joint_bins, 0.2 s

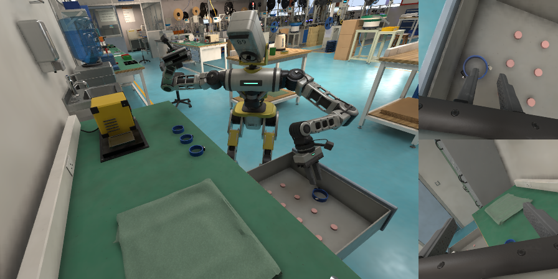R joints 39 83 11 129 85 -52 -137, 412 -272 529, 91 41 -7, 38 -89 -26, 110. L joints 60 47 -64 100 -140 99 94, 516 309 98, 32 38 -87, 77 -64 0, 32. Torso joints 198. Camera 1163 120 663, -80 -30 -52, -30 95 -8

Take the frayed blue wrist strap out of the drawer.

128 128 128 128 128 128 128 255 127 128 128 127 127 126 128 73 128
